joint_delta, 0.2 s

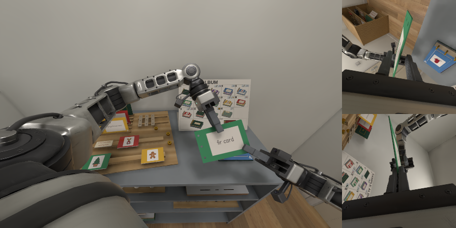R joints 72 30 -109 71 25 74 90, 440 1 191, -23 93 30, -68 -37 63, 1. L joints 70 47 -62 96 121 -81 -5, 425 101 233, -22 -72 -66, 68 37 -63, 30. Torso joints 467. Base. Camera 108 53 504, 63 49 -60, 62 -79 0

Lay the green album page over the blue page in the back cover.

R500500499500501497503499 L503512507497507486493500
